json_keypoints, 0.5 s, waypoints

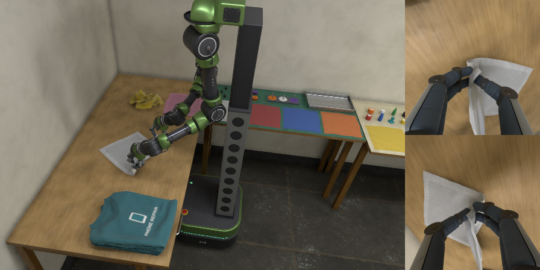R 336 72 859, 28 -7 -96, -92 24 -29, 2, tips 0 -9 142, 12 9 144, -12 11 145. L 397 307 856, 28 -8 -96, 87 -41 29, 0, tips 0 6 143, 12 -8 145, -12 -7 144. Base. Camera -77 1452 2113, 8 -75 -65, -99 -14 5
{"right": {"points": [302.1, 80.3, 973.8, 346.4, 68.9, 862.4, 326.0, 74.2, 855.9], "thumb": [0.0, -9.4, 142.4], "index": [11.5, 8.6, 144.2], "middle": [-11.5, 10.8, 145.0]}, "left": {"points": [363.1, 316.3, 970.7, 405.7, 302.8, 858.9, 388.4, 311.0, 853.1], "thumb": [0.0, 6.2, 142.6], "index": [11.5, -7.5, 145.3], "middle": [-11.5, -7.1, 144.3]}, "base": [0.0, 0.0, 0.000]}

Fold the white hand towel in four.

{"right": {"points": [266.2, 87.9, 940.2, 309.8, 76.6, 828.5, 291.3, 81.5, 822.6], "thumb": [0.0, 7.1, 134.0], "index": [11.5, -3.3, 139.1], "middle": [-11.5, -3.9, 138.9]}, "left": {"points": [326.6, 326.2, 937.6, 371.2, 312.5, 826.5, 354.0, 320.6, 820.4], "thumb": [0.0, -11.0, 132.9], "index": [11.5, 7.8, 138.3], "middle": [-11.5, 5.5, 138.5]}, "base": [0.0, -0.1, 0.000]}
